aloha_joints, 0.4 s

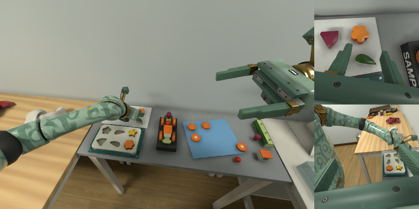R joints 46 50 -22 119 -73 82 -69, 367 -124 399, -14 97 -20, 99 15 1, 110. L joints 53 41 -68 100 51 -64 -121, 564 159 79, 61 -24 -76, -35 -94 1, 51. Torso joints 390. Base. Camera 130 9 580, 71 8 -70, 11 -99 0
[0.926, 0.714, -1.183, 1.750, 0.892, -1.123, -2.104, 0.47, 0.797, 0.873, -0.376, 2.070, -1.269, 1.429, -1.196, 1.00, 0.390, 0.000, 0.000, 0.000]

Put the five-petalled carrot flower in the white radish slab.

[1.005, 0.586, -1.195, 1.469, 0.941, -1.009, -2.263, 0.47, 0.797, 0.873, -0.375, 2.071, -1.268, 1.429, -1.196, 1.00, 0.390, 0.000, 0.000, 0.000]
